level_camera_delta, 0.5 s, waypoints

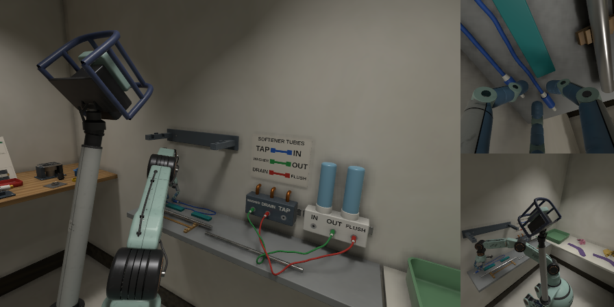R -329 507 1200, -5 100 9, -100 -4 -5, 30, tips 0 -23 147, 20 12 146, -20 11 147. Base. Camera 542, 1 19 98, 100 -4 0

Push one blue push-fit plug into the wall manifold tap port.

R494516509501499501501t500500500i500500500m500500500 B500500500
